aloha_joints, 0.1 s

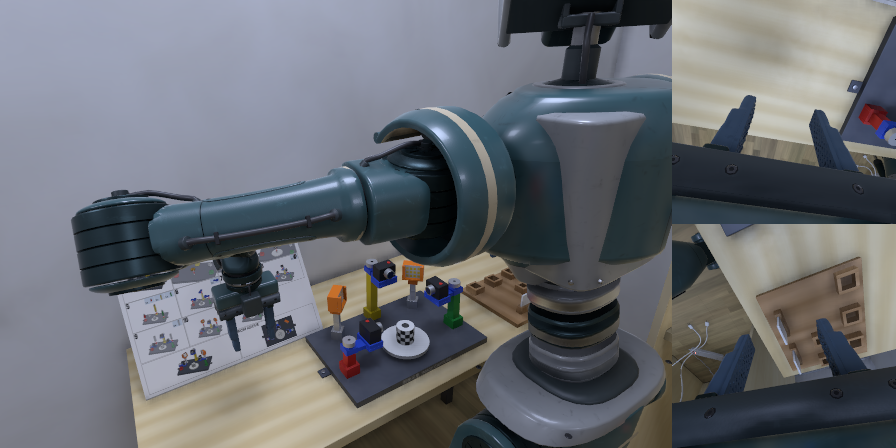R joints 94 54 -125 138 -113 74 4, 271 -225 172, -2 -12 -99, 99 -13 -1, 64. L joints 95 81 -121 117 78 -66 37, 341 380 162, 0 0 -100, -3 -100 0, 56. Torso joints 477. Base. Camera -294 522 662, 81 -43 -40, -49 -87 -6
[1.650, 1.419, -2.119, 2.042, 1.354, -1.148, 0.639, 0.51, 1.635, 0.946, -2.190, 2.400, -1.968, 1.295, 0.078, 0.59, 0.477, 0.000, 0.000, 0.000]

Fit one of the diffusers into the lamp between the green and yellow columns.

[1.650, 1.418, -2.119, 2.041, 1.354, -1.150, 0.640, 0.51, 1.443, 1.122, -2.165, 2.391, -2.185, 1.339, -0.113, 0.59, 0.477, 0.000, 0.000, 0.000]
